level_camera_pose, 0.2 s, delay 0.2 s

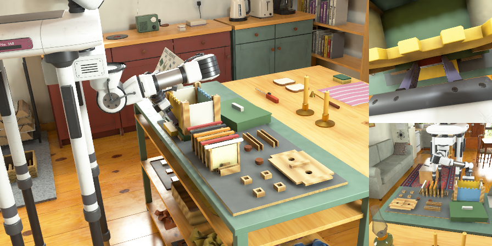R -103 736 1793, 43 89 15, 33 0 -94, 49. Base. Camera 807, -3 39 92, 100 7 0
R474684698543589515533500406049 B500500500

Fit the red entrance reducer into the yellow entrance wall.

R474687698543589515533500406040
